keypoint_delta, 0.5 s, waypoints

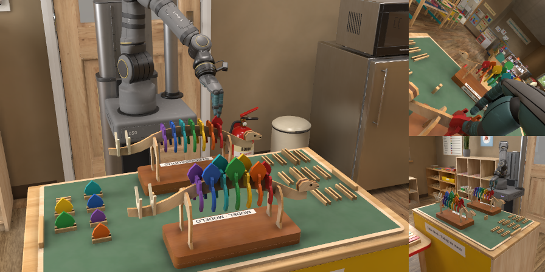R 39 445 1232, 7 99 -14, 27 -16 -95, 6, tips 12 26 104, 13 52 105, 5 37 60. Base. Camera 653, 0 39 92, 100 0 0

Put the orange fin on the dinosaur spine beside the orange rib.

R409480381495501514498502505t500500500i500501500m500500503 B500500500
